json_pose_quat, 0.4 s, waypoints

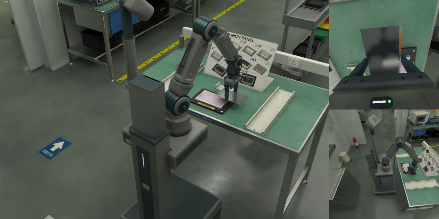R 465 -91 68, -1 0 -100, -100 -3 1, 96. Base. Camera -1066 -863 1218, 62 51 -60, 62 -78 -3
{"arm": {"position": [0.465, -0.091, 0.068], "rotation": [0.004, 0.719, -0.695, -0.001], "gripper": 0.096}, "base": [0.000, 0.000, 0.000]}

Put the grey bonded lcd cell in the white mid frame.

{"arm": {"position": [0.433, -0.007, 0.055], "rotation": [0.004, 0.720, -0.694, -0.003], "gripper": 0.094}}
